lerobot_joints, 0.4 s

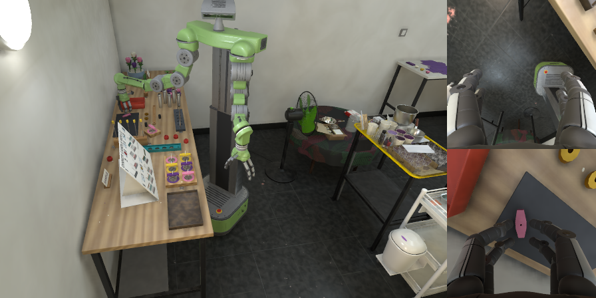R joints 71 22 34 38 38 -115 -116, 256 -698 56, 0 0 -100, 11 99 0, 26, tips 18 -21 147, 18 21 147, -18 21 147, -18 -21 147. L joints 36 -24 79 55 56 -142 109, 397 427 144, 0 0 -100, 0 -100 0, 126, tips 18 74 147, 18 -74 147, -18 -74 147, -18 74 147. Torso joints 806. Base. Camera 1407 1015 1122, -67 -46 -58, -59 81 4
{"right_j1.pos": 70.8, "right_j2.pos": 22.1, "right_j3.pos": 34.1, "right_j4.pos": 37.9, "right_j5.pos": 38.4, "right_j6.pos": -115.5, "right_j7.pos": -116.1, "right_grip.pos": 21, "right_thumb_x.pos": 18.5, "right_thumb_y.pos": -21.0, "right_thumb_z.pos": 146.8, "right_index_x.pos": 18.4, "right_index_y.pos": 21.0, "right_index_z.pos": 146.7, "right_middle_x.pos": -18.4, "right_middle_y.pos": 21.2, "right_middle_z.pos": 146.9, "right_ring_x.pos": -18.4, "right_ring_y.pos": -21.4, "right_ring_z.pos": 147.2, "left_j1.pos": 36.1, "left_j2.pos": -23.9, "left_j3.pos": 79.4, "left_j4.pos": 54.8, "left_j5.pos": 55.5, "left_j6.pos": -142.2, "left_j7.pos": 109.5, "left_grip.pos": 100, "left_thumb_x.pos": 18.4, "left_thumb_y.pos": 74.0, "left_thumb_z.pos": 146.6, "left_index_x.pos": 18.4, "left_index_y.pos": -74.1, "left_index_z.pos": 146.5, "left_middle_x.pos": -18.4, "left_middle_y.pos": -74.1, "left_middle_z.pos": 146.5, "left_ring_x.pos": -18.4, "left_ring_y.pos": 74.1, "left_ring_z.pos": 146.5, "t1.pos": 806.4, "forward.pos": 0.0, "left.pos": 0.0, "turn_left.pos": 0.0}

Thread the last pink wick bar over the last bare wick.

{"right_j1.pos": 70.8, "right_j2.pos": 22.3, "right_j3.pos": 32.7, "right_j4.pos": 37.7, "right_j5.pos": 37.4, "right_j6.pos": -113.5, "right_j7.pos": -117.1, "right_grip.pos": 21, "right_thumb_x.pos": 18.5, "right_thumb_y.pos": -21.0, "right_thumb_z.pos": 146.7, "right_index_x.pos": 18.4, "right_index_y.pos": 20.4, "right_index_z.pos": 146.7, "right_middle_x.pos": -18.4, "right_middle_y.pos": 21.3, "right_middle_z.pos": 146.9, "right_ring_x.pos": -18.4, "right_ring_y.pos": -21.5, "right_ring_z.pos": 147.1, "left_j1.pos": 36.1, "left_j2.pos": -23.8, "left_j3.pos": 79.4, "left_j4.pos": 54.8, "left_j5.pos": 55.5, "left_j6.pos": -142.2, "left_j7.pos": 109.5, "left_grip.pos": 100, "left_thumb_x.pos": 18.4, "left_thumb_y.pos": 74.0, "left_thumb_z.pos": 146.6, "left_index_x.pos": 18.4, "left_index_y.pos": -74.1, "left_index_z.pos": 146.5, "left_middle_x.pos": -18.4, "left_middle_y.pos": -74.1, "left_middle_z.pos": 146.5, "left_ring_x.pos": -18.4, "left_ring_y.pos": 74.1, "left_ring_z.pos": 146.5, "t1.pos": 806.4, "forward.pos": 0.1, "left.pos": 0.2, "turn_left.pos": 0.0}
